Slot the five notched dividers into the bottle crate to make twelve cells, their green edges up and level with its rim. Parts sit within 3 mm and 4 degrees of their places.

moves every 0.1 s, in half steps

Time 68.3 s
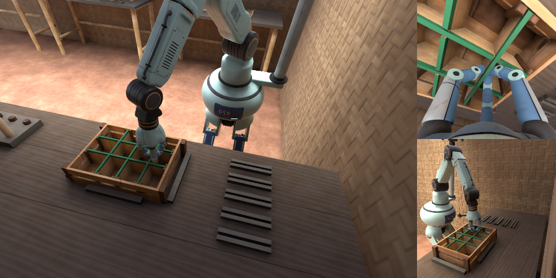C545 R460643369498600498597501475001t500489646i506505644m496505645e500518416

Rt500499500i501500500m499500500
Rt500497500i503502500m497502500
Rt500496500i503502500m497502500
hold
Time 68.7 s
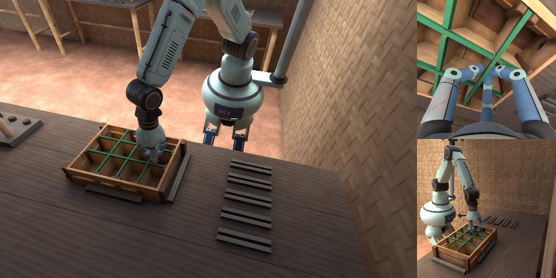C545 R460643369498600498597501475008t500485646i508507644m493507645e500518416

Rt500498500i503501501
Rt500500499i504501501
hold
Ri505502501
hold
Ri505502501
Ri506502502
hold
Ri507502502
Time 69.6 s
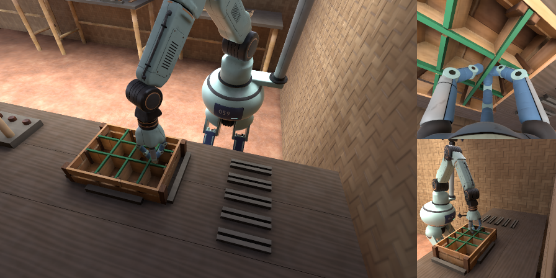C545 R460643368498600498597501475009t500485645i508507643m492508645e500518416

Rm499500500
R503492503i507502503
R503480503i508502503
R503458503499500502500
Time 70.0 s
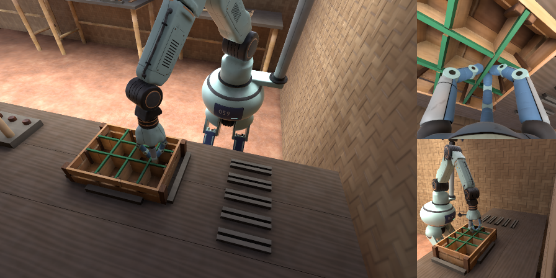C545 R460641369498600498597501475012t500485645i512509644m492508645e501516416

R497438503496500505500t500494501i509504502m492504501
R489424506491500508500t500481501i516509501m480510501
R481414513484500513500t500479501i516509501m478511501
R473406519479500521500t500484500m482508501
